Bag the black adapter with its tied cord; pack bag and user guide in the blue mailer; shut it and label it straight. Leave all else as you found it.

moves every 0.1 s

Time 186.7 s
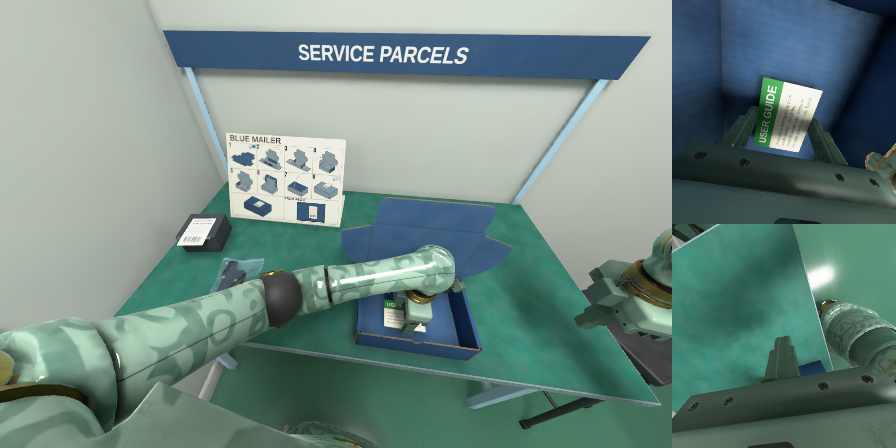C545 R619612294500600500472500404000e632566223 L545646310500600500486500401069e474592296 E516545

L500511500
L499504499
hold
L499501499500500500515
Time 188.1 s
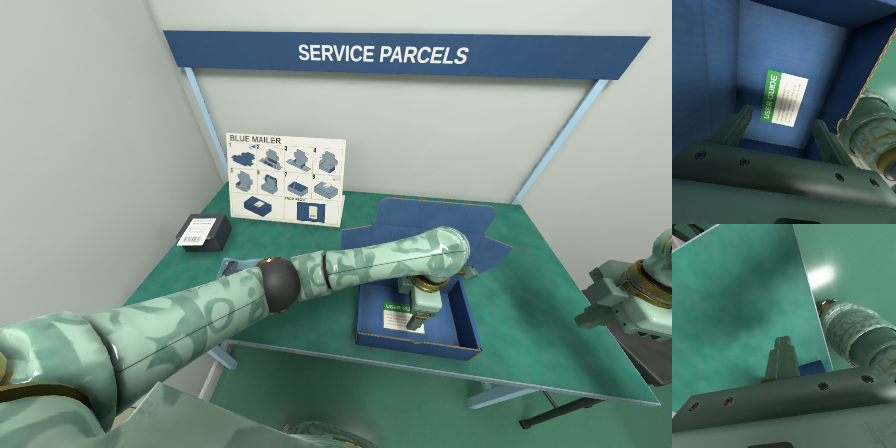C545 R619612294500600500472500404000e632566223 L545627308501600500487501401084e473587300 E516545

L484449500500493500500
L469462504500488500500
L456475508500483501500e460482526
L450483510499480501500e454485523
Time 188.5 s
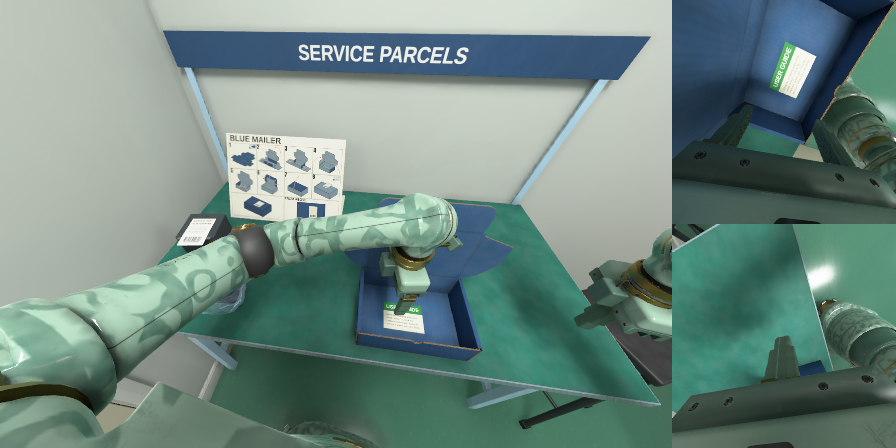C545 R619612294500600500472500404000e632566223 L531613311500600501506501400084e463578311 E516545

L449484510499480500500e451483520
L449484510500480500500e450481516
L449484510500480501500e450481511
L449485510499480501500e450481507
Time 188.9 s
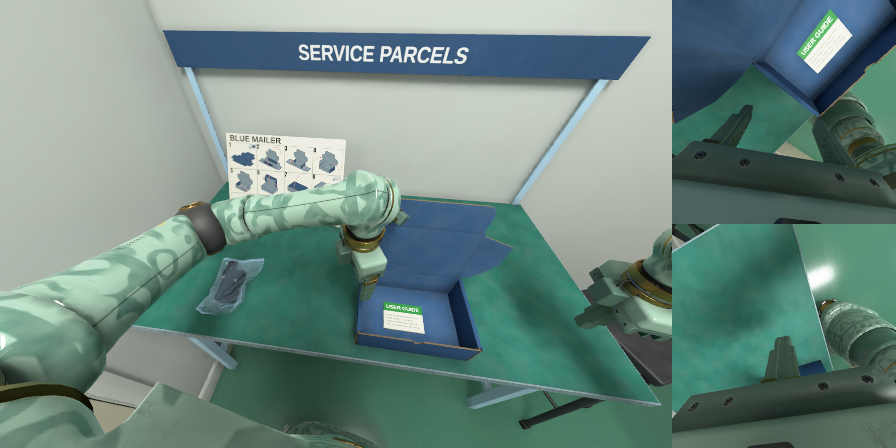C545 R619612294500600500472500404000e632566223 L510607315500600501534501406084e442571318 E516545

L450486510499480500500e450481503
L450488510499479500500e450483498
L449491510500479500500e450486493
L449496510500480501500e451491488
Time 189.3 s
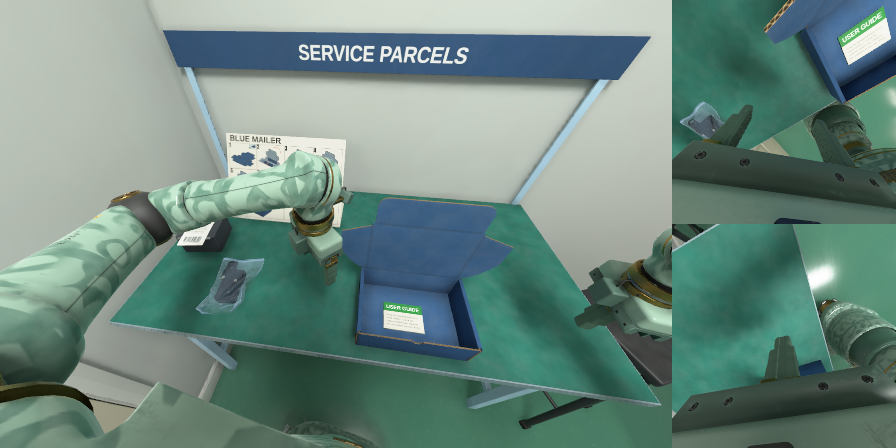C545 R619612294500600500472500404000e632566223 L492603319501600501557500418084e420565317 E516545

L449502510500480501500
L450507510499480500500
L450512510500480500503
L450515509500480500500
